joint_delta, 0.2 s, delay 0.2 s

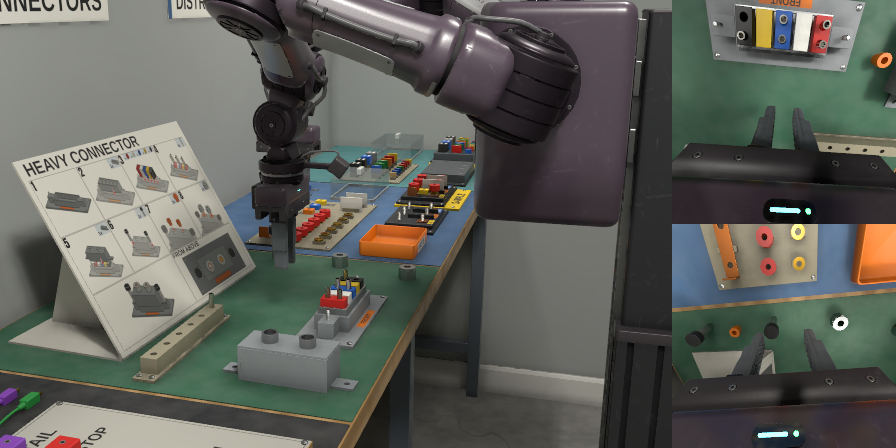R joints 123 42 -133 94 -69 23 -132, 523 -277 131, 0 0 -100, -100 0 0, 47. L joints 112 13 -115 104 -65 16 0, 425 13 94, -1 0 -100, 0 100 0, 21. Torso joints 739. Base. Camera 11 1108 464, 28 -92 -26, -96 -29 0

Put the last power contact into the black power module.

R501501500501500500500500 L488528445394514520366500
